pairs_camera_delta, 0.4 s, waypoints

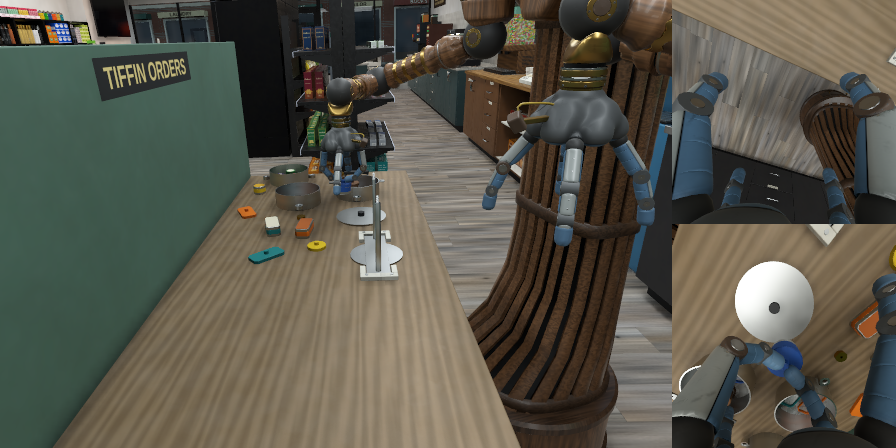R 25 -135 1460, 5 93 37, -99 -1 16, 6, tips 0 -12 162, 140 0 161, 0 14 162, -135 0 165. L 356 -26 708, 5 92 38, -91 -12 40, 195, tips 0 110 179, 110 0 179, 0 -110 179, -110 0 179. Base. Camera 537, -5 -93 -38

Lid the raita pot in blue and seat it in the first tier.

R: position x=+29 y=-61 z=+146 rotation rx=+1.6 ry=+23.3 rz=+9.1 grip=-6 thumb thumb_x=+0 thumb_y=+6 thumb_z=-5 index index_x=+0 index_y=+0 index_z=+0 middle middle_x=+0 middle_y=-12 middle_z=-9 ring ring_x=+0 ring_y=+0 ring_z=+0 | L: position x=+0 y=+0 z=+1 rotation rx=-0.1 ry=+0.0 rz=-0.1 | base forward=+0 left=+0 turn_left=+0.0
